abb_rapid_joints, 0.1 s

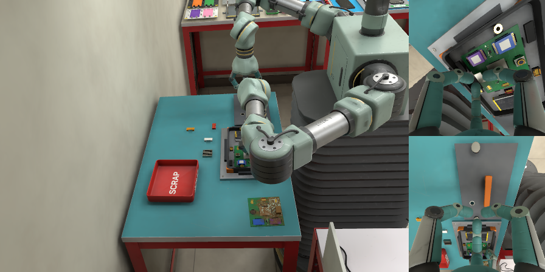R joints 109 34 -102 124 -107 96 88, 390 -122 95, 0 0 -100, -87 49 0, 17, tips 0 -16 133, 14 9 133, -14 9 132. L joints 87 40 -89 131 -123 110 55, 347 150 26, -10 0 -100, 100 -1 -10, 17, tips 0 20 132, 10 -9 131, -13 -9 132. Torso joints 252. Base. Camera 403 1055 825, 10 -78 -62, -99 -6 -9
T_ROB_R: MoveAbsJ [108.6,33.9,-101.8,124.2,-107.2,96.5,87.9], vmax, fine, tool0;
T_ROB_R: g_MoveTo 16.9;
T_ROB_R: Set_thumb [0.0,-16.4,132.9];
T_ROB_R: Set_index [14.1,8.6,132.7];
T_ROB_R: Set_middle [-14.1,8.5,132.4];
T_ROB_L: MoveAbsJ [87.1,40.2,-89.4,130.7,-122.6,109.7,54.8], vmax, fine, tool0;
T_ROB_L: g_MoveTo 16.6;
T_ROB_L: Set_thumb [0.0,19.7,131.5];
T_ROB_L: Set_index [10.3,-8.8,131.3];
T_ROB_L: Set_middle [-12.5,-9.3,132.1];
Set_torso [251.8];
Set_base [0.0,0.0,0.0];

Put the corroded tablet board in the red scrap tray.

T_ROB_R: g_MoveTo 16.7;
T_ROB_R: Set_thumb [0.0,-16.3,132.9];
T_ROB_R: Set_index [14.8,8.5,132.6];
T_ROB_R: Set_middle [-14.6,9.0,132.0];
T_ROB_L: MoveAbsJ [89.8,42.5,-88.2,132.2,-120.3,111.4,53.3], vmax, fine, tool0;
T_ROB_L: g_MoveTo 38.4;
T_ROB_L: Set_thumb [0.0,28.2,132.2];
T_ROB_L: Set_index [23.3,-13.8,132.3];
T_ROB_L: Set_middle [-22.9,-14.4,132.9];
Set_base [0.1,0.1,0.0];
